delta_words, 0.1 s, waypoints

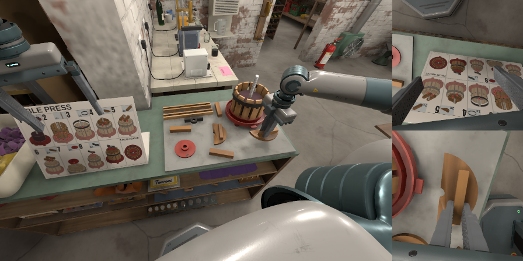R 304 509 417, -1 100 0, 27 0 -96, 15. L -334 275 278, 0 100 0, -90 0 -44, 128. Base. Camera 609, 0 76 65, 100 0 0

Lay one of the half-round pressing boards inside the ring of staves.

R left 2 up 42 away 6 tipaway 0 close 15 L right 0 tipaway 0 B500500500
